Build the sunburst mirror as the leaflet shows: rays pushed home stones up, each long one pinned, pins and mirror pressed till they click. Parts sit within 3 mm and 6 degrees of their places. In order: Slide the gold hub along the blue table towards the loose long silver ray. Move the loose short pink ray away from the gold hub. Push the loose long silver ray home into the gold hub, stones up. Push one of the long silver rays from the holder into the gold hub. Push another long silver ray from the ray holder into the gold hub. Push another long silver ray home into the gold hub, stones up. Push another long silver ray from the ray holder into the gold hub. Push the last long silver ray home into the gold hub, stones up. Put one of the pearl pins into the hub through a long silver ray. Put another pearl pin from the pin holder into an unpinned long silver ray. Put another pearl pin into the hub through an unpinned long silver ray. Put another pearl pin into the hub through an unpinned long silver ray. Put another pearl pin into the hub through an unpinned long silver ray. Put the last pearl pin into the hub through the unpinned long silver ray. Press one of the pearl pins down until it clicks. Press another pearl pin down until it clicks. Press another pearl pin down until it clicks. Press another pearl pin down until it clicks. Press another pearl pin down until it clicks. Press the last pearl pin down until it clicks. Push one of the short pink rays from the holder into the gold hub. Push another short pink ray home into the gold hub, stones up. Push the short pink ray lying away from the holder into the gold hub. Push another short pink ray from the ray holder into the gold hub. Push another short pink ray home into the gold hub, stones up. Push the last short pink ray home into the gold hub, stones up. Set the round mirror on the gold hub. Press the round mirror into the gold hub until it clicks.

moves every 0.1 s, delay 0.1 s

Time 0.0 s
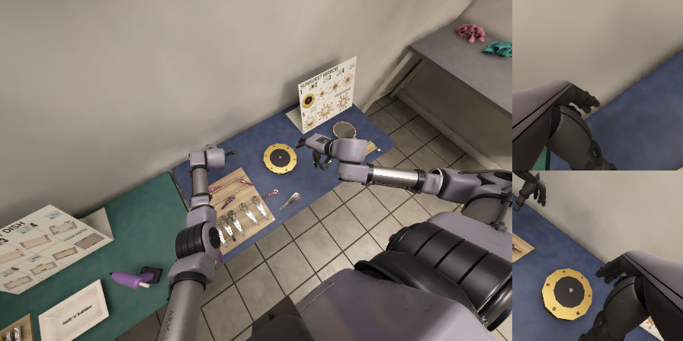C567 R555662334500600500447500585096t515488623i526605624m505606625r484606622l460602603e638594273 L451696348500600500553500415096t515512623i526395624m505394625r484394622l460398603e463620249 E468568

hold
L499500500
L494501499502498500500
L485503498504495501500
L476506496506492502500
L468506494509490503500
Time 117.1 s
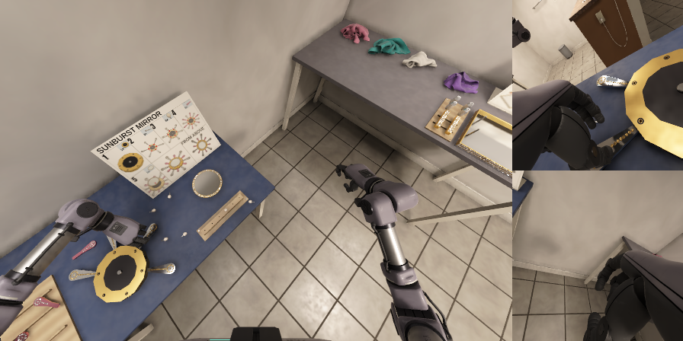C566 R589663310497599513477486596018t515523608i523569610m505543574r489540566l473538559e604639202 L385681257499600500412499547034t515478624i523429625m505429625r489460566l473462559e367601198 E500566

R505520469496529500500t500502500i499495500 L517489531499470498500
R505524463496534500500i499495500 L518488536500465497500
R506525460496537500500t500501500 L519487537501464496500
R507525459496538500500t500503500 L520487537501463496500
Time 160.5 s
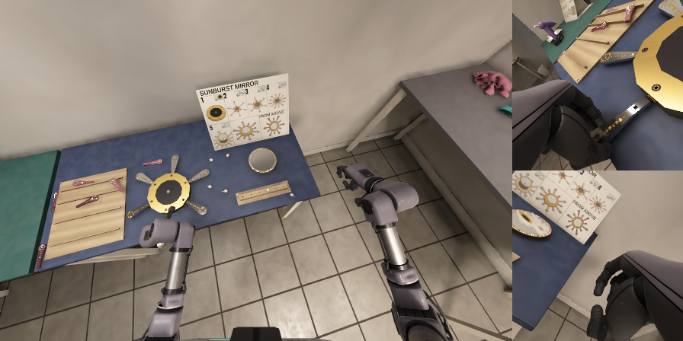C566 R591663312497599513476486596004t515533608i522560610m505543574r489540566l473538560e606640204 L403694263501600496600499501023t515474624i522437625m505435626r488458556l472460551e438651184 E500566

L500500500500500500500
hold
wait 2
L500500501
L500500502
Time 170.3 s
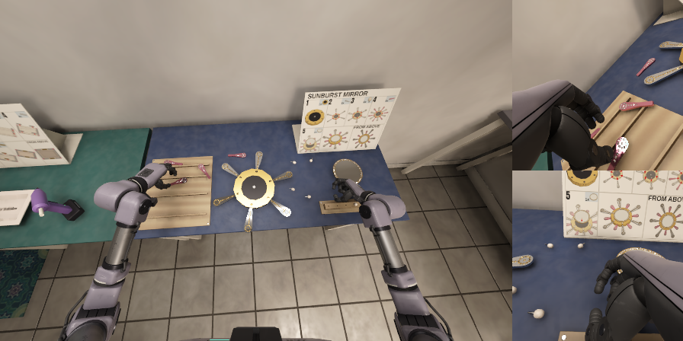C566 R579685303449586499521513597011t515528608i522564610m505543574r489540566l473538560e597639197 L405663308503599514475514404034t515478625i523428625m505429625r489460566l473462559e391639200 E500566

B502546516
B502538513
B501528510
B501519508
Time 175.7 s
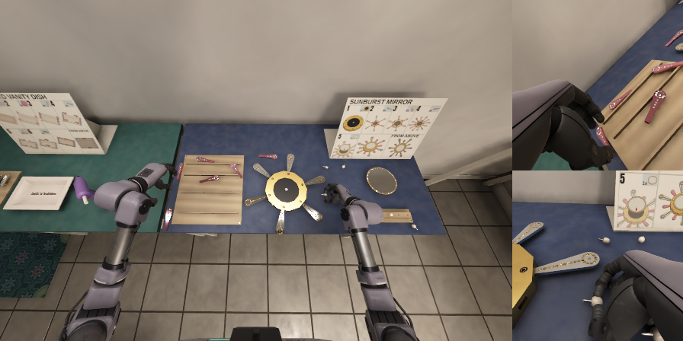C566 R584699312449586507534512593001t514535607i522556609m505545563r488543556l472540551e591647204 L414663317503599514475514404034t515478625i523428625m505429625r489460566l473462559e400640209 E500566

R500480500
R500475500500500499500
R500473500
R499473500500499499500
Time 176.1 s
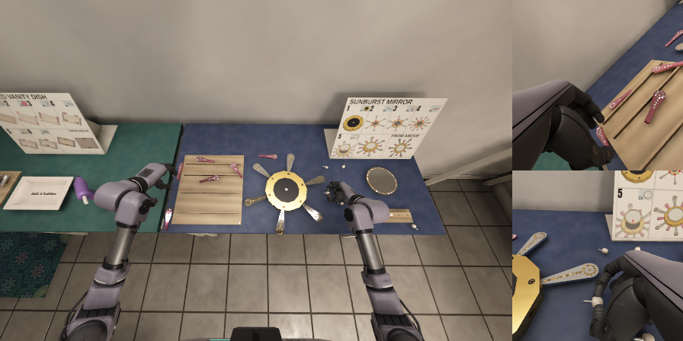C566 R584690312450586507534512593000t513535607i522556609m505545563r488543556l472540551e594646204 L414663317503599514475514404034t515478625i523428625m505429625r489460566l473462559e400640209 E500566

R496480500499494495500
R491489499499488489500
R485494499499481484500
R481497498500475479500
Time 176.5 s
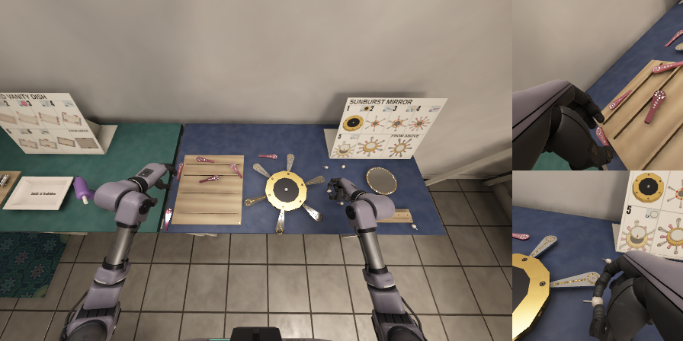C566 R581682311461592501523509597000t513535607i522556609m505545563r488543556l472540551e594646205 L414663317503599514475514404034t515478625i523428625m505429625r489460566l473462559e399640209 E500566

R479498498503473476500
R478498496506472475500
R479499495508473477500
R480500495510473478500
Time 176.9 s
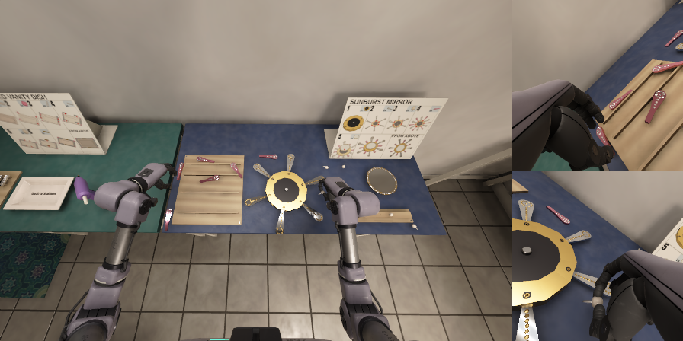C566 R574682310496600498485501599000t513535607i522556609m505545563r488543556l472540551e576652209 L414663317503599514475514404034t515478625i523428625m505429625r489460566l473462559e400640209 E500566

R481500494512473479500
R481500493514473480500
R482500493517473482500t506514494i499486491
R482501492519472483500
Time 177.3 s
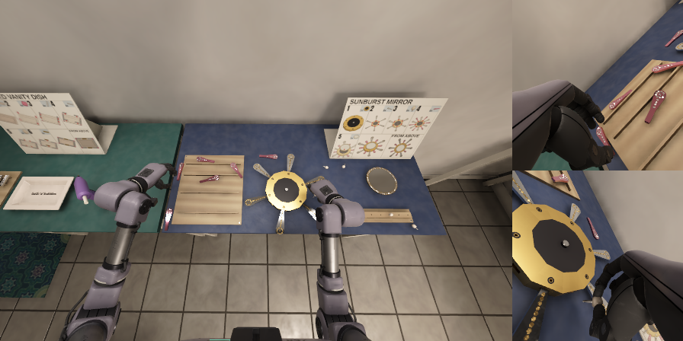C566 R566681308523595522446493584000t513535607i522556609m505545563r488543556l472540551e558653203 L414663317503599514475514404034t515478625i523428625m505429625r489460566l473462559e400640209 E500566

R483501492520473486500
R484501492521473488500
R486502493522473491500
R487502493522474493500
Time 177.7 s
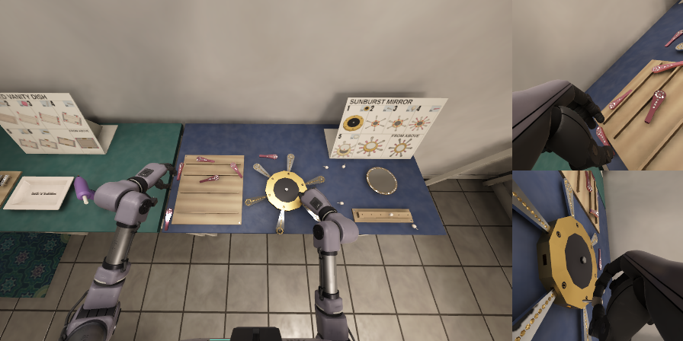C566 R559681306524576560416486552001t514535608i522556609m505545563r488543556l472540551e555651189 L414663317503599514475514404034t515478625i523428625m505429625r489460566l473462559e400640209 E500566

R489501494520477496500
R490502496517480498500
R494502497513485499500
R497501498508490500500
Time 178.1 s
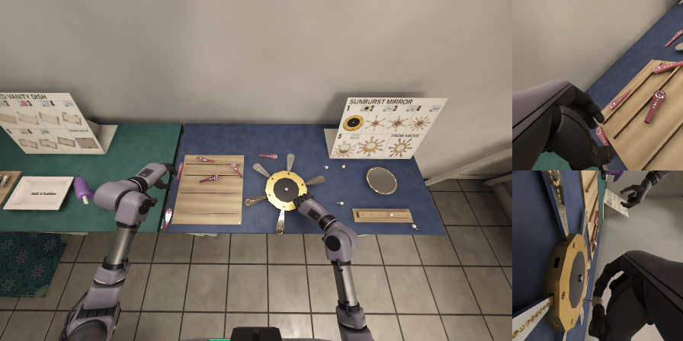C566 R553681305506555584403482518001t514535608i522556609m505545563r488543556l472540551e570648182 L414663317503599514475514404034t515478625i523428625m505429625r489460566l473462559e399640209 E500566

R498500499
R499500500501498501500
hold
hold
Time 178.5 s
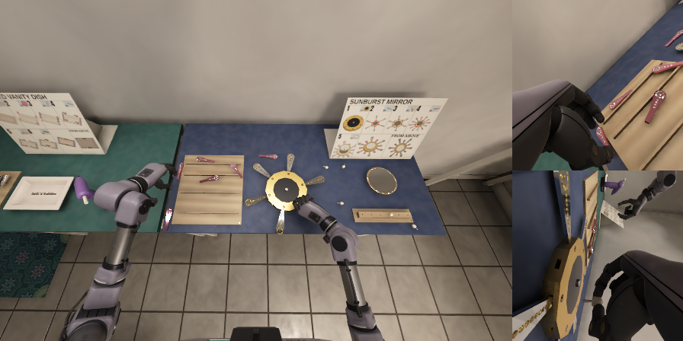C566 R552681304500550587402481511001t514535608i522556609m505545563r488543556l472540551e577646182 L414663317503599514475514404034t515478625i523428625m505429625r489460566l473462559e400640209 E500566

R500506501499500501500
R500512501499501503500
R501515501500502504500
R501514501500502504500
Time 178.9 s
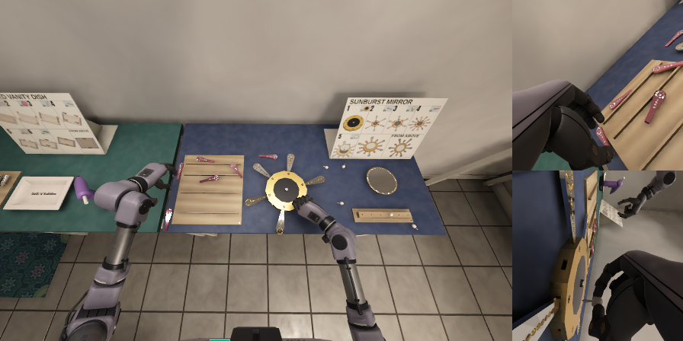C566 R552684305499551586403478512001t514535608i522556609m505545563r488543556l472540551e578647182 L414663317503599514475514404034t515478625i523428625m505429625r489460566l473462559e400640209 E500566

R501508501
hold
R500500500
hold
hold
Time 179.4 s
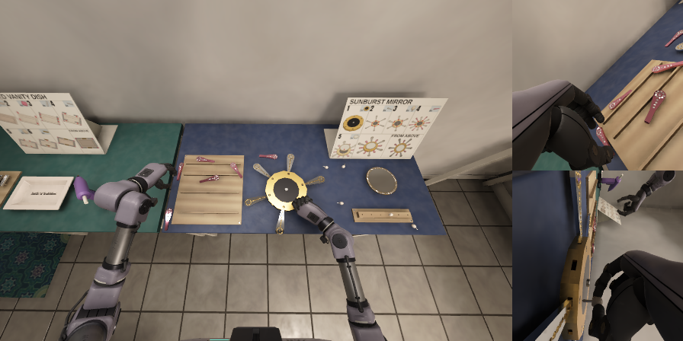C566 R553687305499551586404475514001t514535608i522556609m505545563r488543556l472540551e579647183 L414663317503599514475514404034t515478625i523428625m505429625r489460566l473462559e400640209 E500566

R499501500
R499502500
hold
hold
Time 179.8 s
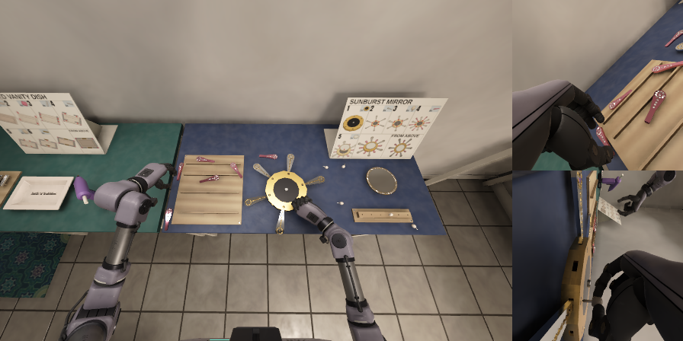C566 R552687305499551586404475514001t514535608i522556609m505545563r488543556l472540551e578647183 L414663317503599514475514404034t515478625i523428625m505429625r489460566l473462559e400640209 E500566

hold
R500500499
hold
Rt506514493
hold
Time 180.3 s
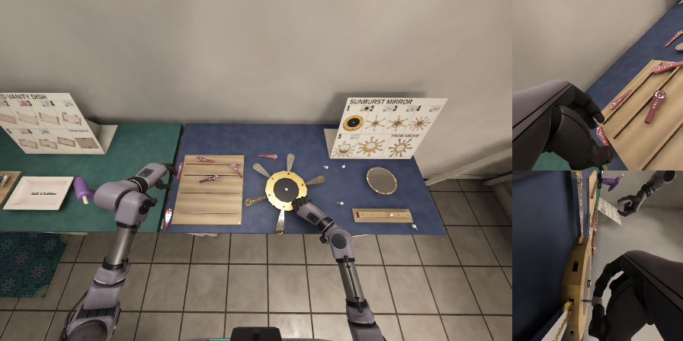C566 R552687305499551586404475514001t514535608i522556609m505545563r488543556l472540551e578647183 L414663317503599514475514404034t515478625i523428625m505429625r489460566l473462559e400640209 E500566

hold
hold
hold
R501500501
hold
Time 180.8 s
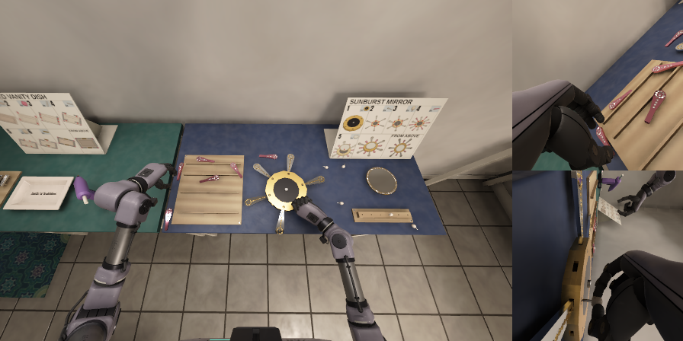C566 R552687305499551586404475514001t515535608i522556609m505545563r488543556l472540551e578647183 L414663317503599514475514404034t515478625i523428625m505429625r489460566l473462559e400640209 E500566

R500499500
hold
hold
R500501500
R500502500
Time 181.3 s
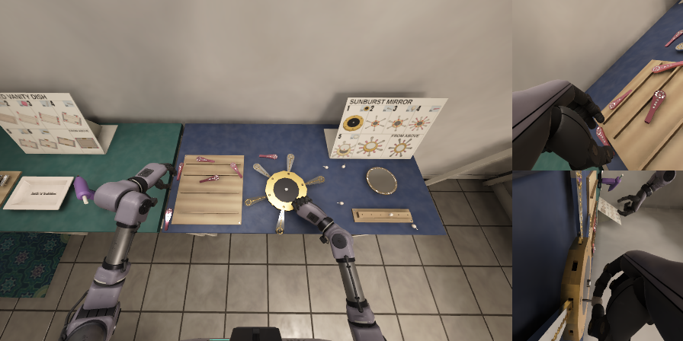C566 R553687305499551586404476514001t515535608i522556609m505545563r488543556l472540551e578647183 L414663317503599514475514404034t515478625i523428625m505429625r489460566l473462559e400640209 E500566

R499503500
R499503500
hold
hold
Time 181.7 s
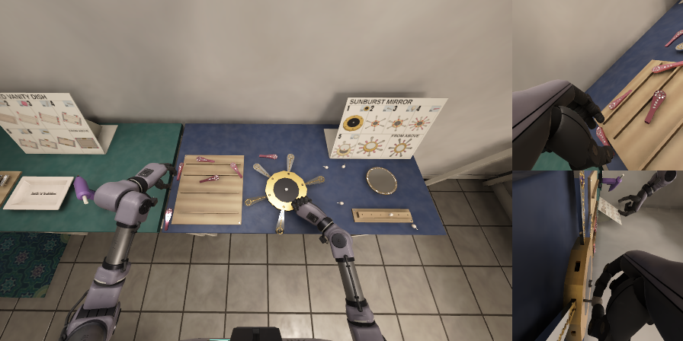C566 R552688305499551586404476514001t515534608i522556609m505545563r488543556l472540551e578647183 L414663317503599514475514404034t515478625i523428625m505429625r489460566l473462559e400640209 E500566

hold
Rt507520489i499481486
R500500499500501501500t507522488i499480485
R500500499500501502500i499479484
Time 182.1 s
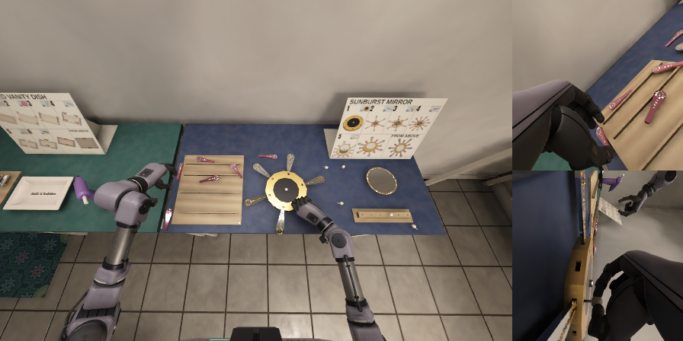C566 R552688305499551586404475514001t515535608i522556609m505545563r488543556l472540551e578647183 L414663317503599514475514404034t515478625i523428625m505429625r489460566l473462559e400640209 E500566

R500501499
R500501499500500501500
hold
R500502499499500501500
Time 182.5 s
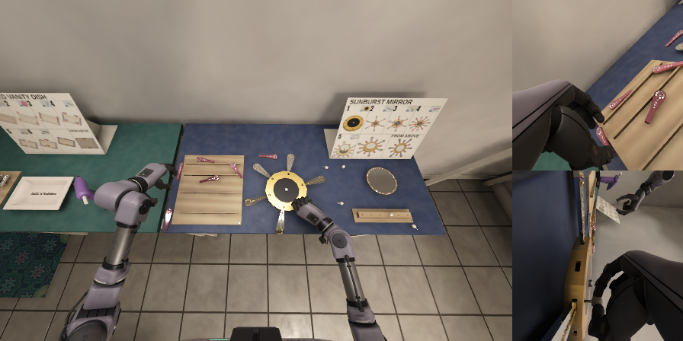C566 R553689305499551586405473514001t514535608i522556609m505545563r488543556l472540551e579647183 L414663317503599514475514404034t515478625i523428625m505429625r489460566l473462559e400640209 E500566

R500504499499500502500
R500505498
R500506498
R499506498500500501500
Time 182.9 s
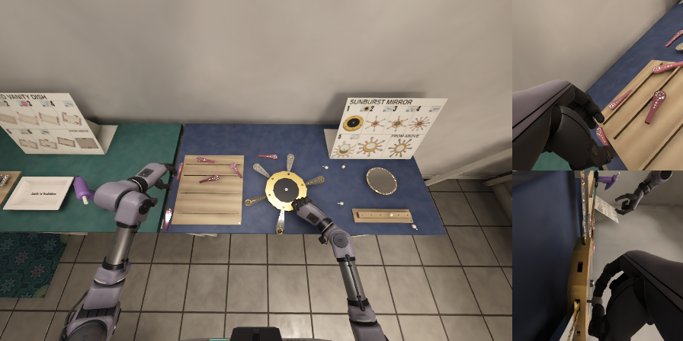C566 R553690305498551586405472515000t514535608i522556609m505545563r488543556l472540551e579647183 L414663317503599514475514404034t515478625i523428625m505429625r489460566l473462559e400640209 E500566

R500505498
hold
hold
hold
R500502500
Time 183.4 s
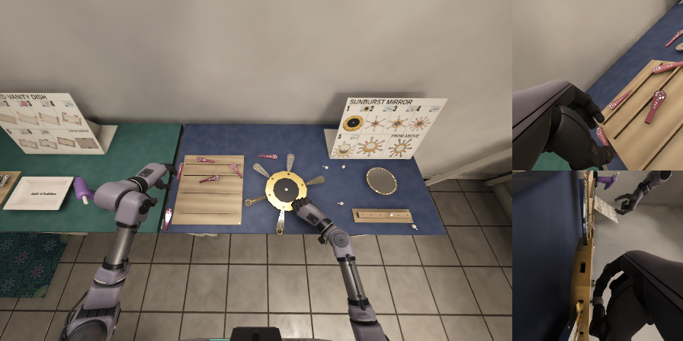C566 R553691305498551586405471515000t514535607i522556609m505545563r488543556l472540551e580647184 L414663317503599514475514404034t515478625i523428625m505429625r489460566l473462559e400640209 E500566

R499501500t507516491i499483488
R499501500t502506498i499494497
Rt500499500i500500501
R500501500i500501500
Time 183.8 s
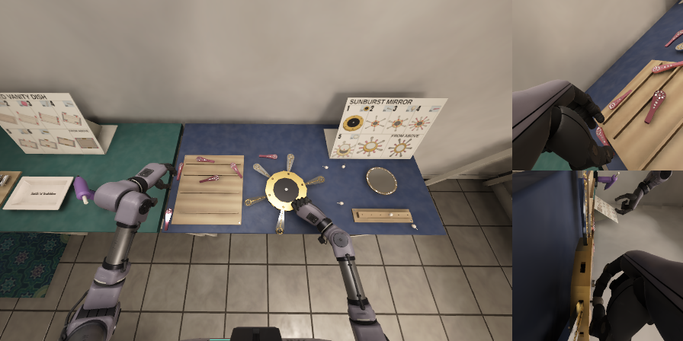C566 R552691305498551586405471515000t513535607i522556609m505545563r488543556l472540551e579647184 L414663317503599514475514404034t515478625i523428625m505429625r489460566l473462559e400640209 E500566

Rt501499500
Ri500501499
Rt501497500i500503500
Rt501493501i501508500m500499503r500499503l500499502
Rt502492501i501508500m500499506r500498506l500498505
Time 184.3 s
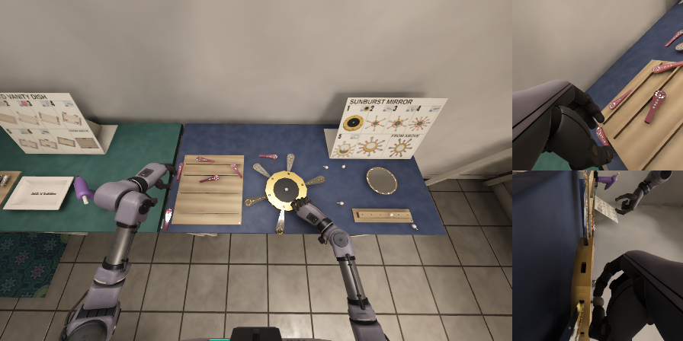C566 R552691305498551586405471515004t513533608i522559609m505545563r488543556l472540551e580647184 L414663317503599514475514404034t515478625i523428625m505429625r489460566l473462559e400640209 E500566

Rt501496501i500505500r500497507l501498506
Rt501500500i500501500m500500506r500499506l500499505
Rm500500506r500500504l500500503
R500499500l500500502
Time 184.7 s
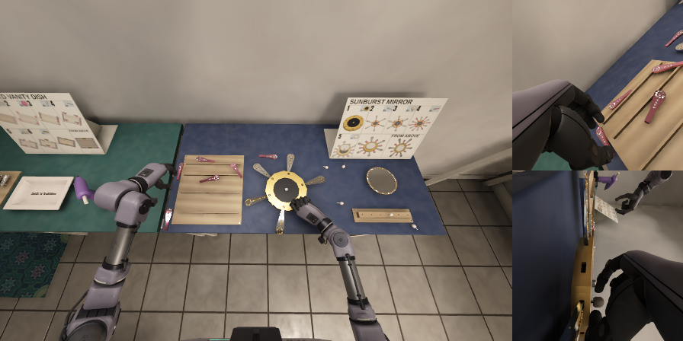C566 R552691305498551586405471515013t515526609i523566610m505544569r489540563l473538557e580647184 L414663317503599514475514404034t515478625i523428625m505429625r489460566l473462559e400640209 E500566

R500495500
R500490500m500500501r500500501
R500483500
R500478500
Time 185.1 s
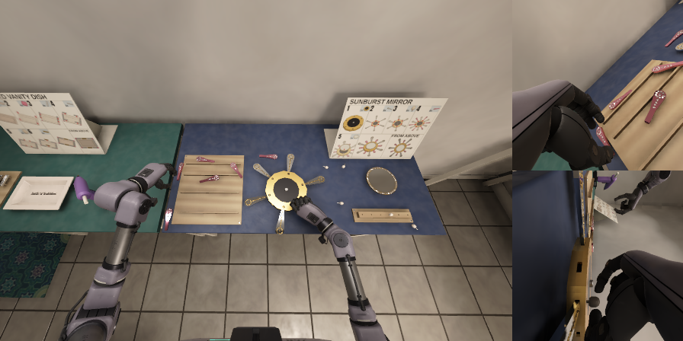C566 R552689305498551586405471515012t515527608i523566609m505544574r489540565l473538559e580647183 L414663317503599514475514404034t515478625i523428625m505429625r489460566l473462559e400640209 E500566

R500481500
R500487500
hold
R500498500
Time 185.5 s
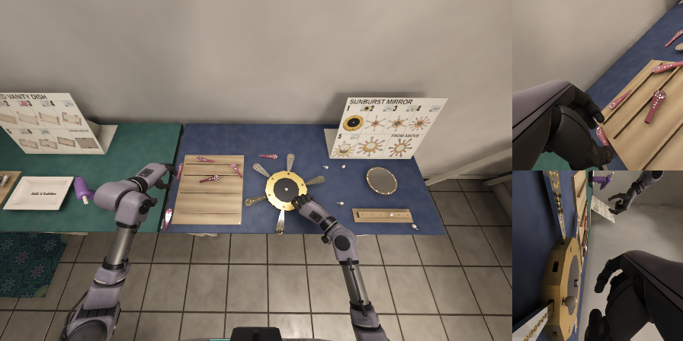C566 R552681305498551586405471515012t515527608i523566609m505544574r489540566l473538559e580646182 L414663317503599514475514404034t515478625i523428625m505429625r489460566l473462559e399640209 E500566

hold
hold
R500496500t500501500i500499500
R502492500499501500500t501502499i500497499
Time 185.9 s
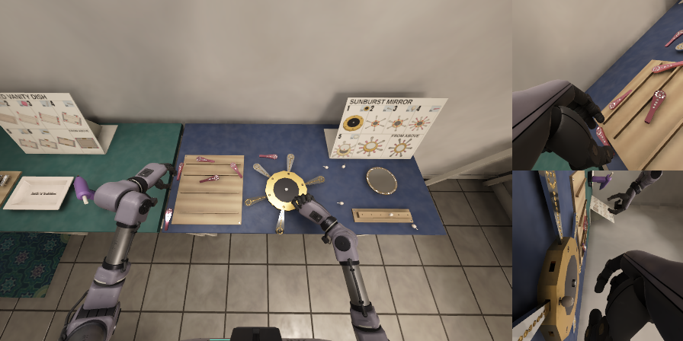C566 R552680305498551586405471515012t515527608i523566609m505544574r489540566l473538559e580646182 L414663317503599514475514404034t515478625i523428625m505429625r489460566l473462559e400640209 E500566

R511494499497505499500t500501500i500499500
R522497498494511499500
R532498497492516499500
R539497496491520499500
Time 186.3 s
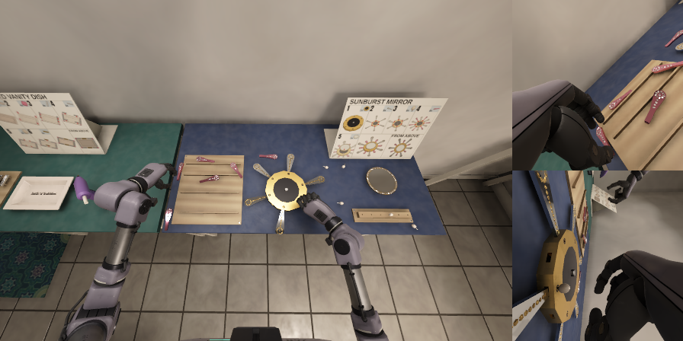C566 R559678304507557582407473527010t515528608i522564609m505544574r489540566l473538559e581645180 L414663317503599514475514404034t515478625i523428625m505429625r489460566l473462559e399640209 E500566

R542496495491522498500
R542497495492523498500
R542498495493523498500
R541499495493523498500
